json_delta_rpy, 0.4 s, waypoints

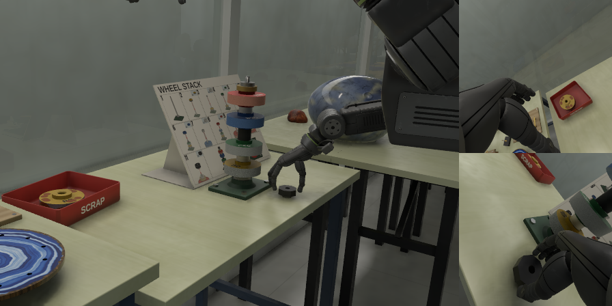R 345 -390 767, 0 0 -100, 98 17 0, 54, tips 13 8 105, 18 73 106, 3 75 105, -10 77 102, -23 78 91. L 566 -53 1225, 0 0 -100, -100 0 0, 81, tips 13 10 103, 18 -89 104, 3 -90 105, -11 -90 102, -24 -88 86. Base. Camera 114 876 1207, 29 -92 -27, -95 -31 5

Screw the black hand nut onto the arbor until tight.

{"right": {"position": {"x": -0.6, "y": 0.1, "z": -2.8}, "grip": 0.72, "thumb": {"thumb_x": -0.1, "thumb_y": -2.2, "thumb_z": -0.9}, "index": {"index_x": 0.1, "index_y": -0.3, "index_z": -0.4}, "middle": {"middle_x": 0.0, "middle_y": -2.4, "middle_z": 0.1}, "ring": {"ring_x": 0.0, "ring_y": -3.6, "ring_z": 0.0}, "little": {"little_x": 0.0, "little_y": -2.5, "little_z": 0.6}}, "left": {"position": {"x": -0.1, "y": 0.1, "z": 0.1}}}
